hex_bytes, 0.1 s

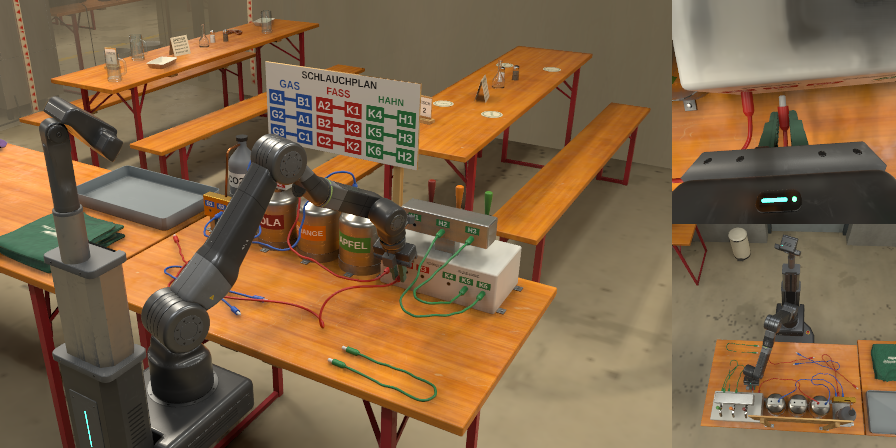R 169 1031 1810, 17 95 27, 85 0 -52, 14. Base. Camera 1099, 0 43 90, 100 1 0

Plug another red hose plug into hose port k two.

82B8048117F980C7FFFFF800800800
